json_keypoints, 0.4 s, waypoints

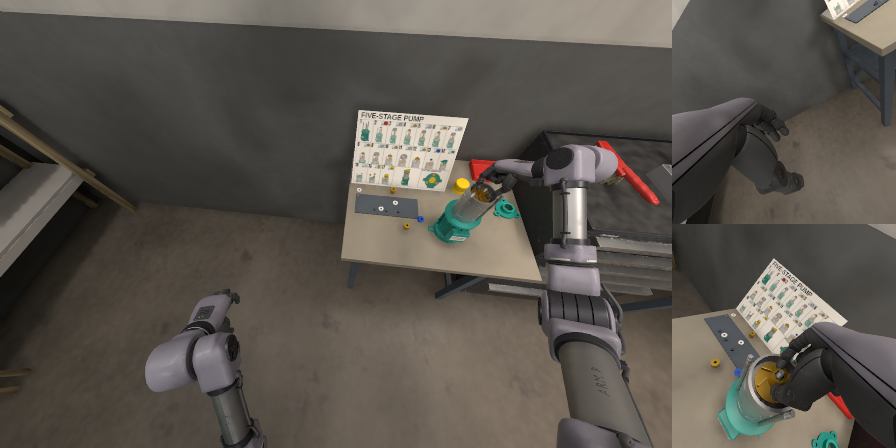R 583 -525 1024, -4 16 -99, 98 20 -1, 12, tips 15 27 124, 22 65 125, 5 45 63, -12 43 56, -28 41 51. L 346 262 915, -1 6 -100, -100 2 1, 59, tips 15 -10 125, 24 -84 126, 5 -84 125, -14 -85 122, -36 -84 109. Base. Camera 225 -9 1574, 48 -7 -87, -14 -99 0
{"right": {"points": [588.4, -544.1, 1142.2, 567.6, -528.2, 1024.0, 599.3, -521.7, 1023.7], "thumb": [15.1, 27.3, 123.9], "index": [22.1, 64.9, 125.2], "middle": [5.0, 44.5, 62.9], "ring": [-11.8, 43.3, 56.1], "little": [-27.9, 40.6, 50.5]}, "left": {"points": [347.9, 255.2, 1034.5, 306.6, 262.8, 915.2, 386.1, 261.2, 914.1], "thumb": [15.2, -9.7, 124.7], "index": [23.9, -84.2, 125.8], "middle": [5.0, -84.1, 125.1], "ring": [-14.2, -84.9, 121.6], "little": [-35.9, -84.3, 109.4]}, "base": [0.0, 0.0, 0.000]}

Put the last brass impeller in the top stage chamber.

{"right": {"points": [588.4, -544.1, 1162.2, 567.0, -528.3, 1044.0, 599.9, -521.6, 1043.7], "thumb": [16.0, 25.9, 124.0], "index": [22.1, 66.0, 125.2], "middle": [5.0, 44.0, 67.4], "ring": [-11.8, 42.2, 59.6], "little": [-27.3, 39.1, 54.0]}, "left": {"points": [346.6, 255.3, 1033.5, 306.2, 262.6, 913.9, 385.9, 261.4, 913.4], "thumb": [15.3, -9.4, 124.7], "index": [23.6, -84.4, 125.8], "middle": [5.0, -84.2, 125.1], "ring": [-14.4, -84.6, 121.6], "little": [-35.5, -84.4, 109.4]}, "base": [0.0, -0.4, 0.000]}
